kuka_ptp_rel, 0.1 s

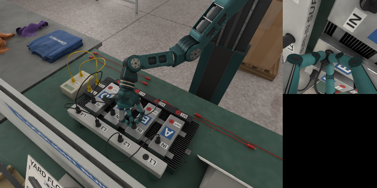R joints 31 29 67 41 -63 149, 579 -160 132, 15 34 -93, -99 3 -14, 12, tips 0 -19 151, 5 3 150, -16 9 151. Torso joints 811. Base. Camera 911 99 769, -56 -37 -74, -57 82 3

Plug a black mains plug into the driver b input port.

PTP_REL {A1 0.02, A2 0.01, A3 0.10, A4 -0.02, A5 -0.09, A6 0.07}
GRIP(28.3)
SET_thumb({thumb_x 0.0, thumb_y -1.3, thumb_z 0.5})
SET_index({index_x 4.4, index_y 2.0, index_z 0.6})
